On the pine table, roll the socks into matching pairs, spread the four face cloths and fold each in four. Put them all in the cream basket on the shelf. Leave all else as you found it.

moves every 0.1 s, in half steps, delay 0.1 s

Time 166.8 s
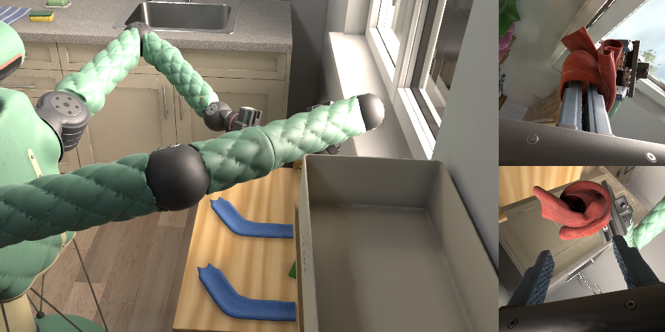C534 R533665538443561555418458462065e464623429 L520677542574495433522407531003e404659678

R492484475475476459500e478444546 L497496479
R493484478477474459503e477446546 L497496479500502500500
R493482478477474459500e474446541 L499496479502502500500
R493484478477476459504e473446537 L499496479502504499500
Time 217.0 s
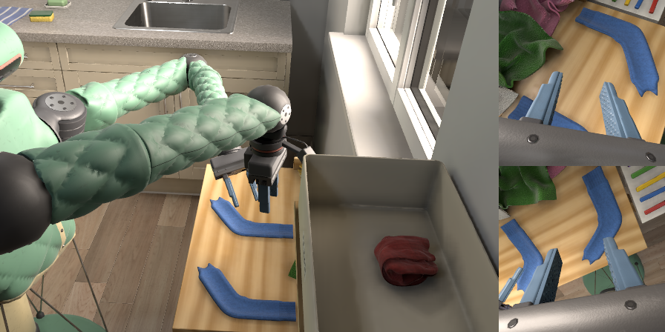C534 R511667457506600499470501405047e425592363 L500698497530566431405515473042e453678655

R498560491500492500500 L479512466502496535500
R500556490500494498500 L481512469504494536500
R500554490500494498500e523528497 L481514469506494534500
R501556486500494500500 L481516469511494530500
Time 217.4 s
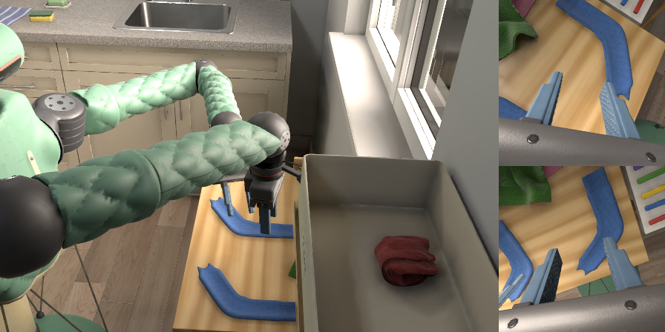C534 R511680456507600500475501403047e428598361 L496701490514574434405491469042e462679647

R501558486500492500497 L478516472517494523500
R504560484500492500500 L476522472525494516500
R504556483498494500500 L475526469533496510500
R502556482498494500500 L471528466535496507500
